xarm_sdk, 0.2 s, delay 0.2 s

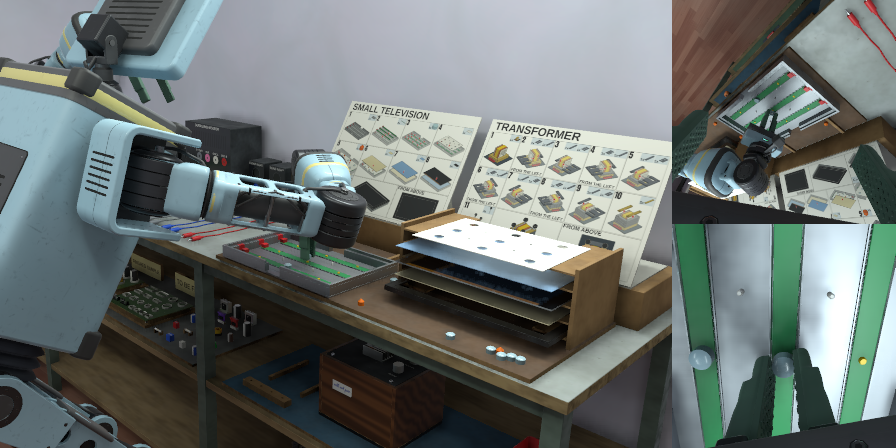R 532 -156 838, 0 0 -100, 97 26 0, 16. L 368 191 1174, 17 -45 -88, 86 50 -9, 110. Base. Camera -547 -1266 1353, 70 66 -28, 69 -72 3
right.set_servo_cartesian([532.2, -155.7, 837.8, 180.0, -0.2, 104.9])
right.set_gripper_position(122)
left.set_servo_cartesian([367.7, 190.5, 1173.7, -174.3, 28.1, 122.6])
left.set_gripper_position(850)
base.move(0.0, 0.0, 0.0)

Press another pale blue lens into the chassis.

right.set_servo_cartesian([531.9, -156.5, 821.1, 179.8, -0.1, 104.9])
right.set_gripper_position(69)
base.move(0.0, -0.1, 0.0)
